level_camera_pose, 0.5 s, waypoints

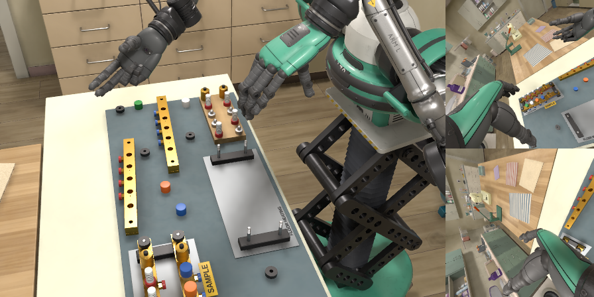R -221 514 844, -34 -16 -93, -58 81 7, 96, tips 15 -12 123, 24 105 124, 6 106 125, -10 40 66, -21 39 60. L 88 473 686, 0 100 0, 94 0 34, 96, tips 15 12 123, 21 -106 124, 4 -106 125, -13 -107 122, -28 -104 102. Base. Camera 945, 0 65 76, 100 0 0
R445628461466484407442581507096t500500500i500500500m500500500r500500500l500500500 L522618422500600500594500534096t500500500i500500500m500500500r500500500l500500500 B500500500

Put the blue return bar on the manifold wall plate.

R427668501421544457519584551096i499500500
